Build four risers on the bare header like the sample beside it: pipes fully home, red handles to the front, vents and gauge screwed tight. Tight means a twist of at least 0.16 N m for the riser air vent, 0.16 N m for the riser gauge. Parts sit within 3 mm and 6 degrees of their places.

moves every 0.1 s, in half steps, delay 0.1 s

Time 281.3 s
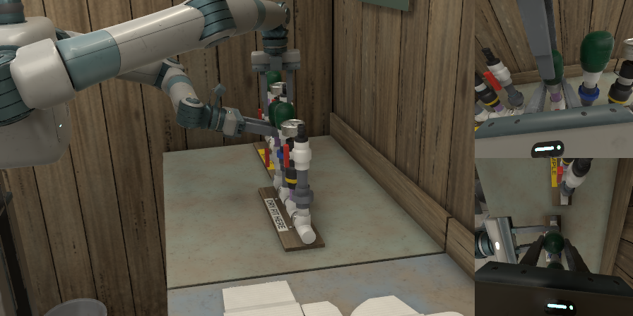C520 R522606614500600500600500491052e481529539 L526618614595529512513500401038e436586686

hold
hold
hold
R498498496500500500510
hold
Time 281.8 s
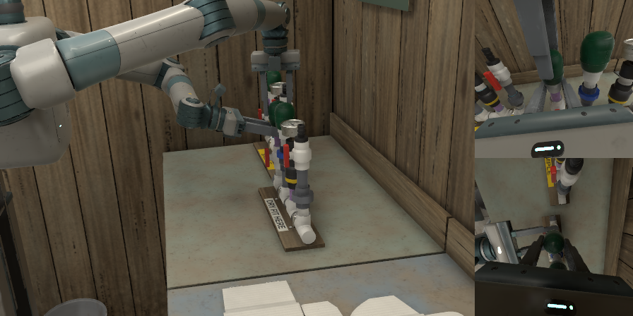C520 R522606614500600500599500487052e481529539 L526618614595529512513500401038e436586686

hold
R495498497500474500500
R497498498500434500500
R498498496500398500500
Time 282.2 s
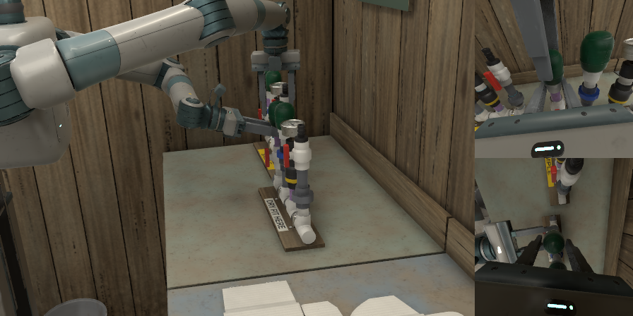C520 R522606614500600500599500489062e481529539 L526618614595529512513500401038e436586685

R498498496500380500500
R498498496500372500500
R498498496500370500500
R498498496500370500500
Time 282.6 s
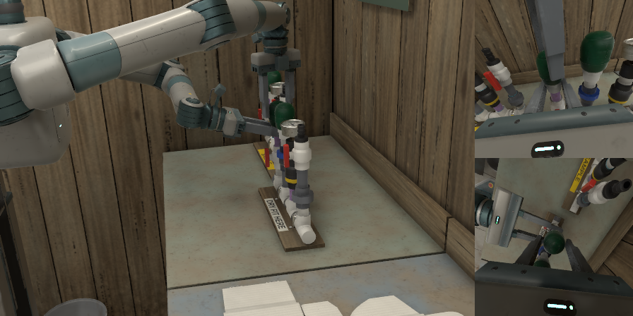C520 R522606614500600500587500549062e482531539 L526618614595529512513500401038e436586686

R498498496500370500500
R497498498501396498500
R497498498501434498500
hold
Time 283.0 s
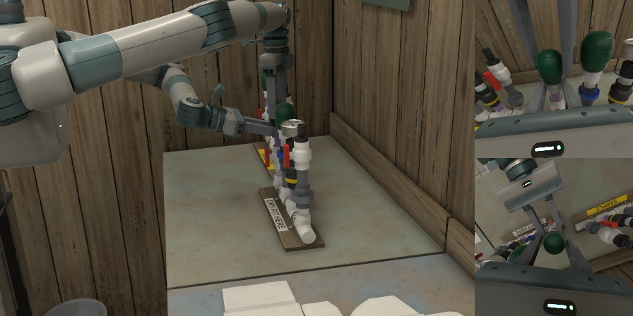C520 R522606614500600500534500594062e482533538 L526618614595529512513500401038e436586686

hold
hold
hold
R498498496500502500460
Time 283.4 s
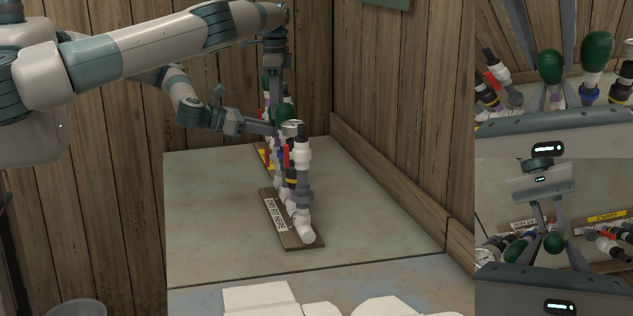C520 R522606614500600500521500598062e482533538 L526618614595529512513500401038e436586685

R498498496500502500460
R498498496500500500460
R498498496500500500490
R498498496500508500490
